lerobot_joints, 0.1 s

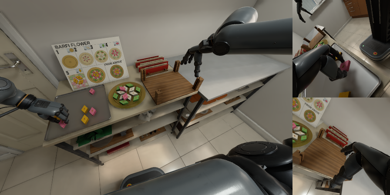R joints 24 134 -18 131 106 -41 39, 498 -346 229, 0 0 -100, 100 0 0, 96, tips 17 -13 122, 29 106 123, 6 107 125, -18 107 121. L joints 29 88 -28 107 125 -79 -75, 466 328 54, 0 1 -100, 13 99 1, 15, tips 16 -24 123, 25 -66 125, 6 -44 72, -13 -40 63. Torso joints 584. Camera 126 -20 497, 65 -17 -74, -25 -97 0
{"right_j1.pos": 24.3, "right_j2.pos": 134.1, "right_j3.pos": -18.1, "right_j4.pos": 131.0, "right_j5.pos": 106.5, "right_j6.pos": -40.7, "right_j7.pos": 38.9, "right_grip.pos": 100, "right_thumb_x.pos": 16.8, "right_thumb_y.pos": -12.7, "right_thumb_z.pos": 121.9, "right_index_x.pos": 29.1, "right_index_y.pos": 106.0, "right_index_z.pos": 123.5, "right_middle_x.pos": 5.6, "right_middle_y.pos": 107.0, "right_middle_z.pos": 124.6, "right_ring_x.pos": -18.0, "right_ring_y.pos": 106.8, "right_ring_z.pos": 121.1, "left_j1.pos": 28.8, "left_j2.pos": 87.8, "left_j3.pos": -28.2, "left_j4.pos": 106.6, "left_j5.pos": 124.9, "left_j6.pos": -79.0, "left_j7.pos": -75.4, "left_grip.pos": 15, "left_thumb_x.pos": 16.4, "left_thumb_y.pos": -23.5, "left_thumb_z.pos": 123.4, "left_index_x.pos": 25.2, "left_index_y.pos": -66.0, "left_index_z.pos": 125.2, "left_middle_x.pos": 5.6, "left_middle_y.pos": -43.7, "left_middle_z.pos": 71.5, "left_ring_x.pos": -13.2, "left_ring_y.pos": -40.1, "left_ring_z.pos": 63.4, "t1.pos": 584.3}

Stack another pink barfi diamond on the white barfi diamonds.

{"right_j1.pos": 24.2, "right_j2.pos": 134.0, "right_j3.pos": -18.1, "right_j4.pos": 131.0, "right_j5.pos": 106.4, "right_j6.pos": -40.7, "right_j7.pos": 38.8, "right_grip.pos": 100, "right_thumb_x.pos": 16.8, "right_thumb_y.pos": -12.7, "right_thumb_z.pos": 121.9, "right_index_x.pos": 29.1, "right_index_y.pos": 105.9, "right_index_z.pos": 123.5, "right_middle_x.pos": 5.6, "right_middle_y.pos": 107.0, "right_middle_z.pos": 124.6, "right_ring_x.pos": -18.0, "right_ring_y.pos": 106.8, "right_ring_z.pos": 121.1, "left_j1.pos": 31.8, "left_j2.pos": 89.0, "left_j3.pos": -29.9, "left_j4.pos": 110.3, "left_j5.pos": 124.3, "left_j6.pos": -73.0, "left_j7.pos": -65.3, "left_grip.pos": 0, "left_thumb_x.pos": 17.5, "left_thumb_y.pos": -30.1, "left_thumb_z.pos": 122.3, "left_index_x.pos": 24.7, "left_index_y.pos": -58.6, "left_index_z.pos": 123.4, "left_middle_x.pos": 5.6, "left_middle_y.pos": -43.7, "left_middle_z.pos": 69.3, "left_ring_x.pos": -13.2, "left_ring_y.pos": -40.1, "left_ring_z.pos": 61.0, "t1.pos": 584.3}
